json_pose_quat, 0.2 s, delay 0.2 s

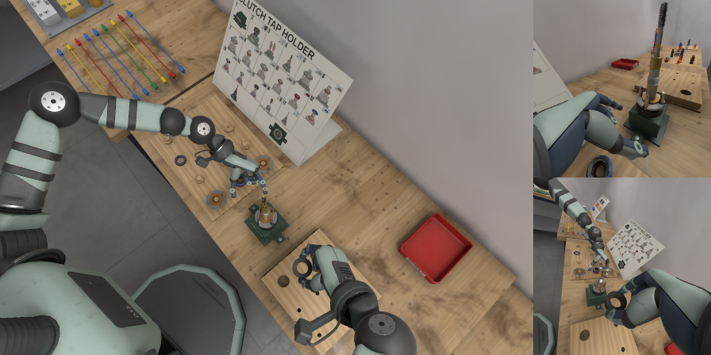R 404 -253 269, -25 37 -89, 83 56 0, 17, tips 12 19 104, 12 59 105, 5 38 53, -8 37 47. L 495 -29 77, -49 -50 -71, -72 69 0, 48, tips 13 2 105, 12 -81 105, 6 -36 62, -8 -34 55. Base. Camera 325 -253 847, 28 26 -93, 63 -77 -3
{"right": {"position": [0.404, -0.253, 0.269], "rotation": [0.202, -0.457, -0.859, -0.108], "gripper": 0.017, "thumb": [0.012, 0.019, 0.104], "index": [0.012, 0.059, 0.105], "middle": [0.005, 0.038, 0.053], "ring": [-0.008, 0.037, 0.047]}, "left": {"position": [0.495, -0.029, 0.077], "rotation": [0.349, 0.363, -0.851, 0.147], "gripper": 0.048, "thumb": [0.013, 0.002, 0.105], "index": [0.012, -0.081, 0.105], "middle": [0.006, -0.036, 0.062], "ring": [-0.008, -0.034, 0.055]}, "base": [0.000, 0.000, 0.000]}

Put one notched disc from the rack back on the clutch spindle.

{"right": {"position": [0.402, -0.252, 0.270], "rotation": [0.202, -0.457, -0.860, -0.108], "gripper": 0.002, "thumb": [0.014, 0.040, 0.098], "index": [0.016, 0.039, 0.099]}, "left": {"position": [0.448, 0.047, 0.064], "rotation": [0.354, 0.367, -0.846, 0.155], "middle": [0.006, -0.036, 0.061], "ring": [-0.008, -0.034, 0.054]}}
